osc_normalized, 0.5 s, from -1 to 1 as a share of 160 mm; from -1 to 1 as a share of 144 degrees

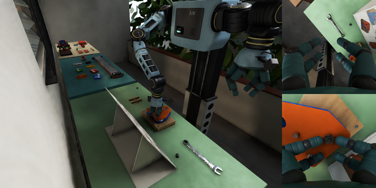R 337 66 60, 0 1 -100, 74 67 0, 19, tips 19 -18 109, 19 18 109, -19 18 109, -19 -18 109. L 261 430 382, 0 0 -100, 79 -61 0, 30, tips 19 23 131, 19 -23 131, -19 -23 131, -19 23 131. Base. Camera 746 645 620, -41 -76 -50, -88 48 -2

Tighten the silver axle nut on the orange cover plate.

[0.024, 0.036, 0.002, 0.000, 0.000, 0.131, 0.65, 0.000, 0.000, 0.000, 0.000, 0.000, 0.000, 0.000, 0.000, 0.000, 0.000, 0.000, 0.000, 0.000, 0.000, 0.000, 0.000, 0.000, 0.000, 0.46, 0.000, 0.000, 0.000, 0.000, 0.000, 0.000, 0.000, 0.000, 0.000, 0.000, 0.000, 0.000, 0.000, 0.000, 0.000]
